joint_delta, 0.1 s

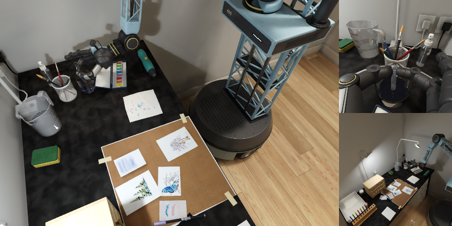R joints 27 60 12 109 -24 -58 84, 886 -140 113, 95 9 -31, 9 -100 0, 5, tips 0 -17 158, 30 95 176, 0 11 160, -30 102 174. Torso joints 525. Camera 809 708 835, -24 -53 -81, -91 41 0

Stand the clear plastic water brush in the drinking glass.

R500499500500500501500503t500499500i500500500m500502500r500503499
